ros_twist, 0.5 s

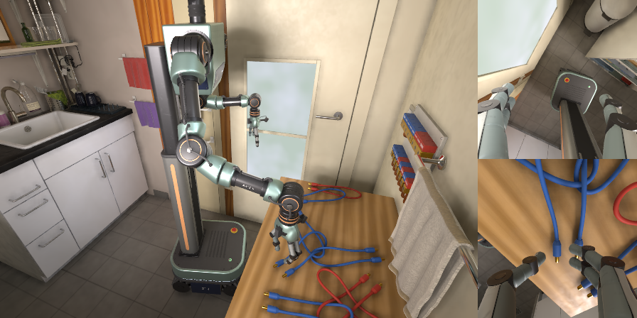R 394 -511 840, -3 -2 -100, 65 -76 0, 35, tips 0 -27 146, 12 26 147, -12 26 147. L 273 255 891, 0 0 -100, 25 -97 0, 126, tips 0 75 145, 12 -74 147, -12 -74 147. Base. Camera 305 -1057 1523, -8 86 -51, 100 9 -2

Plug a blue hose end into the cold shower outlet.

right_twist: {linear: {x: -0.002, y: 0.001, z: -0.043}, angular: {x: -0.06, y: 0.08, z: -0.06}}
right_gripper: {position: 0.023}
right_thumb: {thumb_x: 0.000, thumb_y: 0.011, thumb_z: -0.004}
right_index: {index_x: 0.000, index_y: -0.010, index_z: -0.003}
right_middle: {middle_x: 0.000, middle_y: -0.010, middle_z: -0.003}
left_twist: {linear: {x: 0.000, y: 0.000, z: 0.000}, angular: {x: 0.00, y: 0.00, z: 0.00}}
left_gripper: {position: 0.126}
left_thumb: {thumb_x: 0.000, thumb_y: 0.000, thumb_z: 0.000}
left_index: {index_x: 0.000, index_y: 0.000, index_z: 0.000}
left_middle: {middle_x: 0.000, middle_y: 0.000, middle_z: 0.000}
cmd_vel: {linear: {x: 0.000, y: 0.000}, angular: {z: 0.000}}
